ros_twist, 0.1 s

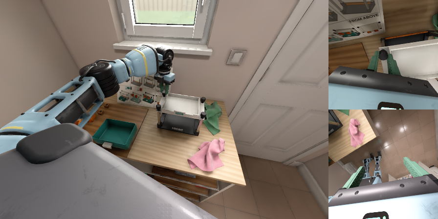R 350 -289 458, 1 1 -100, 0 -100 -1, 110. L 649 294 195, 0 0 -100, -16 -99 0, 24. Base. Head 27 44. Camera 152 38 582, 64 33 -70, 46 -89 0

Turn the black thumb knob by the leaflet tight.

right_twist: {linear: {x: 0.000, y: 0.000, z: 0.000}, angular: {x: 0.00, y: 0.00, z: 0.00}}
right_gripper: {position: 0.110}
left_twist: {linear: {x: 0.000, y: 0.000, z: 0.000}, angular: {x: 0.00, y: 0.00, z: 0.00}}
left_gripper: {position: 0.034}
cmd_vel: {linear: {x: 0.000, y: 0.000}, angular: {z: 0.00}}
head: {pan: 0.00, tilt: 0.00}
